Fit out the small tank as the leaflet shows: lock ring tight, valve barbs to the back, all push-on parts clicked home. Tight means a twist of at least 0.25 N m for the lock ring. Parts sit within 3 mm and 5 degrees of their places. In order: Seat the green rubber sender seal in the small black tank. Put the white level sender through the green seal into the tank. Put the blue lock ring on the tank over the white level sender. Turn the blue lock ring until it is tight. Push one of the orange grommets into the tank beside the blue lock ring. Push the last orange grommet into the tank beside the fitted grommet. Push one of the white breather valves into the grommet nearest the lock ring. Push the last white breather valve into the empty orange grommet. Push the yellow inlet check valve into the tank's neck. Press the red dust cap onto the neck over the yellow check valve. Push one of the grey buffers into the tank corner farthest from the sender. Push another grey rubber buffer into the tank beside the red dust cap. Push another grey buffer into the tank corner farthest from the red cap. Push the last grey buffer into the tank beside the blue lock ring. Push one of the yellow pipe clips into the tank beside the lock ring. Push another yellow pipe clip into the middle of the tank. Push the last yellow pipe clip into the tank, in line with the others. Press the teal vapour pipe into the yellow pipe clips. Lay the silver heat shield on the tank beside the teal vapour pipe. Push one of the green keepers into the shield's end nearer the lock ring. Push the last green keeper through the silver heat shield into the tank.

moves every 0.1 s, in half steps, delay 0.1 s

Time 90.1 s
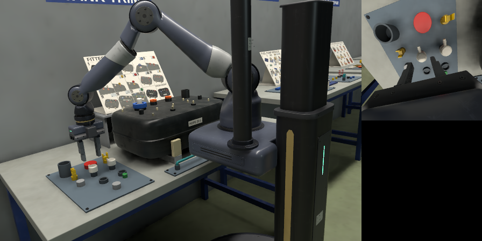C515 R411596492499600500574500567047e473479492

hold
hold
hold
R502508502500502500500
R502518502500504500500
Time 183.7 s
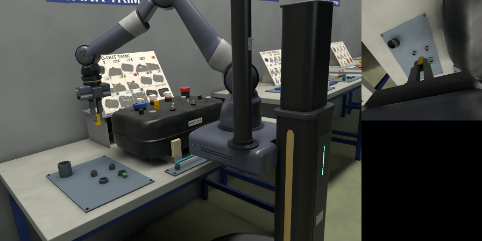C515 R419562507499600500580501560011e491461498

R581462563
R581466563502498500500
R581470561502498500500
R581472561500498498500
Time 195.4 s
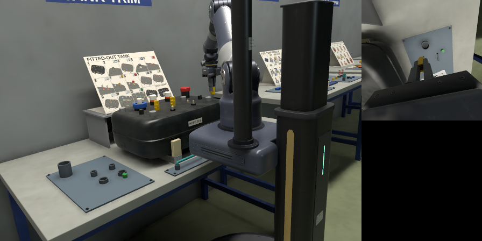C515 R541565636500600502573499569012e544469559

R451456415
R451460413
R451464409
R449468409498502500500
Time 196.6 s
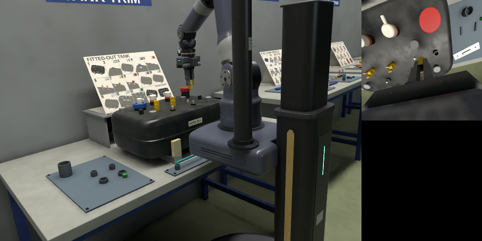C515 R507549579500600501575499566012e537444514

R492538486
R500524496
R500506500500502500500
R502498500
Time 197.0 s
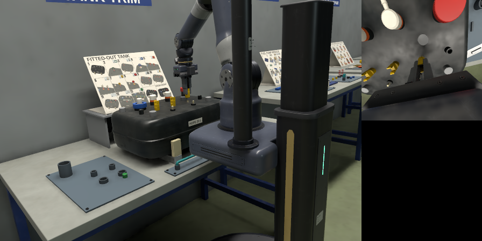C515 R504557574500600501575500566012e535444516

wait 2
R500500500
hold
R500502502
hold
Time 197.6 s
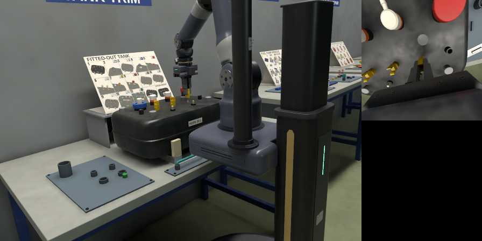C515 R504557574500600501575499566012e535445516

hold
hold
R502510498
R502520498
R502524500
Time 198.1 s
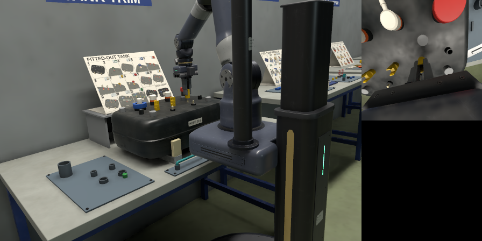C515 R504557574500600501575499566012e534445517

R502524500
R502524498
R502520498
R502518498
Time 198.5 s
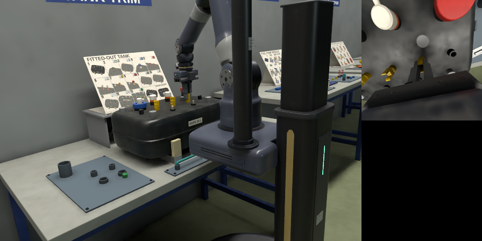C515 R504563574500600501575499566012e533446519

R502516498
R502506498
R502496500
R502494500
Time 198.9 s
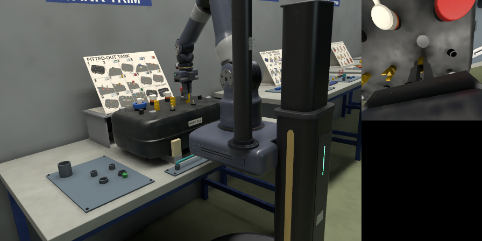C515 R504563574500600501575499566012e533446519

hold
hold
R502496500500500500522
R502498500
R502500498
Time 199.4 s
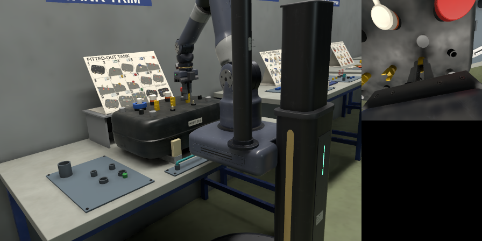C515 R504563574500600501575500566012e533446519

hold
R500498500
R500492500
R502478500
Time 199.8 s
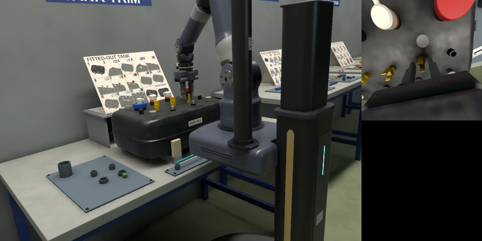C515 R504562574500600501575500566034e533446519

R502464498
R500444500
R500432500
R502440500
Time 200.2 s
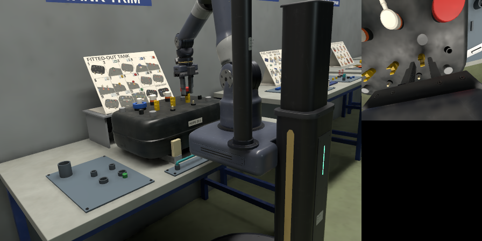C515 R504555574500600501575499566034e536444515

R502460500
R500478500
hold
hold
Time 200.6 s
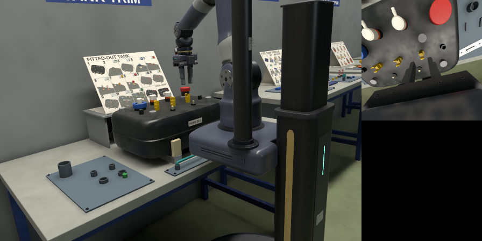C515 R505545574500600501575499566034e538443510

hold
B496498500
B485493499
B471486498
B459481498
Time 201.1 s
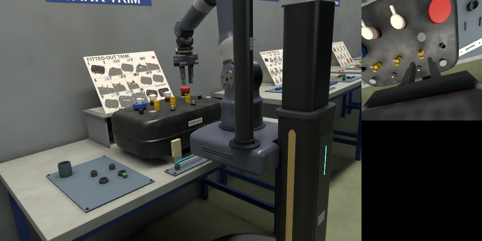C515 R506545573500600501575499566034e541443509

B454479498
B455479498
B462482498
B474488499
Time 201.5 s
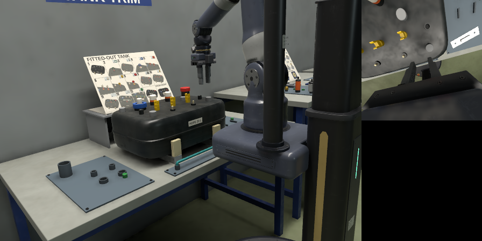C515 R527545565500600501576500565034e560443500

B488494499
hold
hold
hold
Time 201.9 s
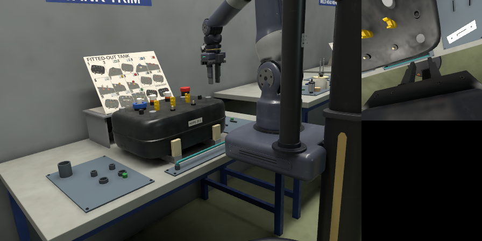C515 R534545562500600501576500565034e567443497

hold
R496504488500490500500
R490510476500478500500
R488514466500470500500
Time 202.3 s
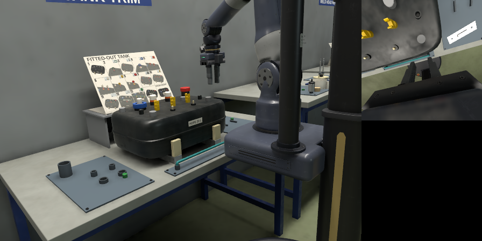C515 R533546561500600501574500567034e567443497

R485514464500466500500
R483514464500464500500
R485514462500464500526
R485514462500464500500
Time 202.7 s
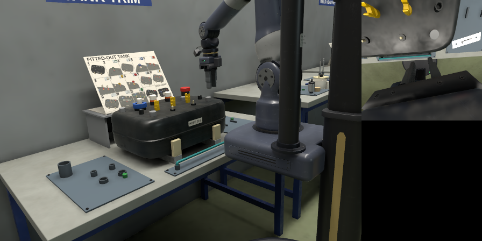C515 R530549554500600501556499583034e567442495

R485516462500466500500
R483516462500466500500
R483514462500464502500
R485514462498464502500
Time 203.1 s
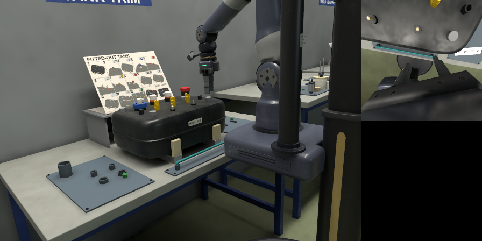C515 R526552546500600501532499595060e567442492

R485516464498466500500
R483516464500466500500
R483516464500466500500
R485516462500464500500
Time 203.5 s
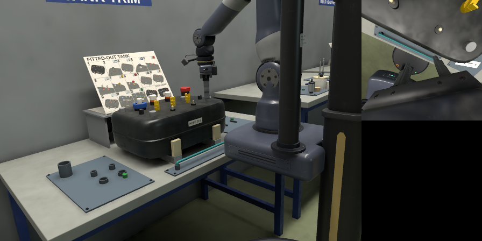C515 R522556538500600501506499600060e566442491

R485514462500464500500
R485514462500464500500
R483514464498466502500
R483516464498466502500
